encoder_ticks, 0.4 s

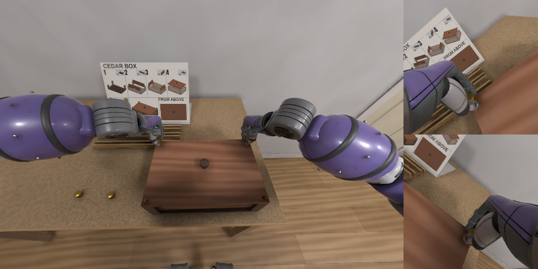R joints 66 52 -49 126 37 -82 52, 481 -167 129, 0 0 -100, 99 12 0, 10, tips 16 34 124, 20 56 124, 4 61 125, -12 55 121. L joints 106 58 -94 128 42 -71 76, 472 158 137, 0 0 -100, -100 6 0, 12, tips 16 -32 124, 22 -58 125, 3 -60 125, -13 -55 122. Torso joints 440. Base. Head 0 49. Camera 161 0 521, 66 0 -75, 0 -100 0
2802,2639,1492,3479,2473,1115,2635,10,16,34,124,20,56,124,4,61,125,-12,55,121,3249,2707,973,3508,2529,1238,2913,12,16,-32,124,22,-58,125,3,-60,125,-13,-55,122,440,0,0,2048,2048,2603

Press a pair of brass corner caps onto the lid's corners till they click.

2802,2640,1493,3478,2475,1113,2635,0,20,62,112,19,42,118,4,46,118,-12,53,121,3253,2706,979,3510,2537,1231,2910,0,17,-51,117,20,-48,121,5,-53,122,-13,-55,122,440,0,0,2048,2049,2603
